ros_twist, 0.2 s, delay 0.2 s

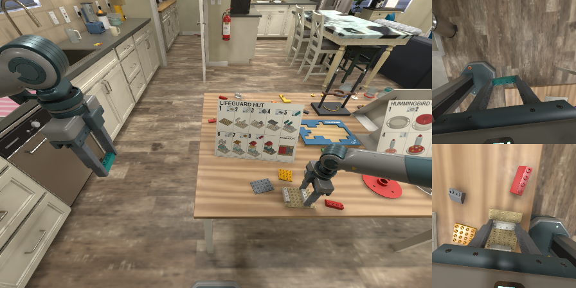R 505 -390 25, 0 0 -100, -100 7 0, 63. L 432 299 348, 0 0 -100, 100 8 0, 63. Base. Head 0 45. Camera 136 0 711, 71 0 -71, 0 -100 0

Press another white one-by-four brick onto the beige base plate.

right_twist: {linear: {x: -0.001, y: 0.000, z: 0.023}, angular: {x: 0.00, y: 0.00, z: 0.00}}
right_gripper: {position: 0.078}
left_twist: {linear: {x: 0.000, y: 0.000, z: 0.000}, angular: {x: 0.00, y: 0.00, z: 0.00}}
left_gripper: {position: 0.052}
cmd_vel: {linear: {x: 0.000, y: 0.000}, angular: {z: 0.00}}
head: {pan: 0.00, tilt: 0.00}
